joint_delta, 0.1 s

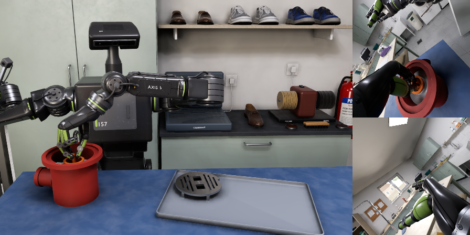R joints 44 72 -19 139 0 -79 146, 473 -358 319, 97 21 13, 17 -95 28, 96, tips 15 -12 123, 21 106 124, 4 106 125, -13 107 122, -28 104 102. L joints 108 20 -87 97 102 -55 -6, 445 -86 127, 18 -6 -98, -13 99 -8, 1, tips 15 -38 125, 24 -54 125, 6 -53 126, -10 -42 60, -21 -40 54. Torso joints 319. Camera 1288 106 488, -95 10 -30, 11 99 0

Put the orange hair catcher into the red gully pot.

L492499497499498502498501t500495499i499502499m500503499r500500500l500500500
